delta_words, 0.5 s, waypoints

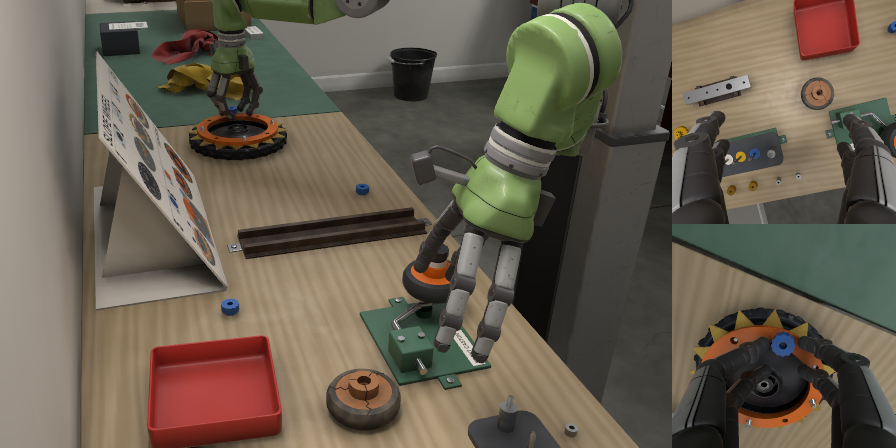R -220 564 1568, 0 100 0, 77 0 64, 31, tips 19 -23 146, 18 23 147, -18 24 146, -18 -23 147. L 118 407 590, -31 95 -8, -2 8 100, 126, tips 18 74 147, 18 -74 147, -18 -74 147, -18 74 147. Base. Camera 1438, 1 48 88, 100 -1 0

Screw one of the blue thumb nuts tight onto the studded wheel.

R right 6 away 10 ccw 40 close 12t500504500i500494500m500494500r500507500 L right 0 B500500500
